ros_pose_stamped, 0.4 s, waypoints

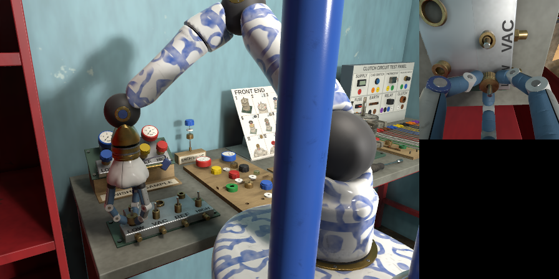R 344 308 34, 0 0 -100, -94 35 0, 20, tips 0 -18 146, 16 9 146, -16 8 146. Base. Camera -306 328 407, 91 -30 -29, -31 -95 -1
pose: {position: {x: 0.3437, y: 0.3078, z: 0.0345}, orientation: {x: -0.568, y: 0.823, z: 0.001, w: 0.000}}
gripper: {position: 0.0201}
thumb: {thumb_x: 0.0000, thumb_y: -0.0177, thumb_z: 0.1455}
index: {index_x: 0.0157, index_y: 0.0093, index_z: 0.1456}
middle: {middle_x: -0.0161, middle_y: 0.0083, middle_z: 0.1455}
base: {forward: 0.0000, left: 0.0000, turn_left: 0.000}

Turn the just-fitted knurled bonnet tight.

pose: {position: {x: 0.3437, y: 0.3078, z: 0.0343}, orientation: {x: -0.152, y: 0.988, z: 0.001, w: 0.000}}
gripper: {position: 0.0053}
thumb: {thumb_x: 0.0000, thumb_y: 0.0007, thumb_z: 0.1352}
index: {index_x: -0.0080, index_y: -0.0039, index_z: 0.1304}
middle: {middle_x: 0.0075, middle_y: -0.0055, middle_z: 0.1293}
base: {forward: 0.0001, left: 0.0000, turn_left: 0.000}
